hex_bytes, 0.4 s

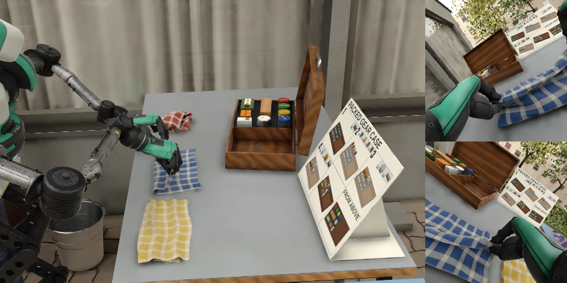R -147 809 1382, 19 97 13, 98 -20 5, 0, tips 14 37 126, 23 48 125, 7 48 126, -10 43 56, -22 42 51. L -195 833 1612, 51 85 -9, -86 50 -12, 0, tips 14 -39 125, 25 -48 125, 6 -49 125, -10 -43 56, -22 -42 51. Base. Camera 1702, -1 46 89, 100 3 0

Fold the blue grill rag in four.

7F888B8747F27F57FCFFF8008008008008008008008008008008008008008008007FB7BF8408BE80980DFE7800800800800800800800800800800800800800800800800800800
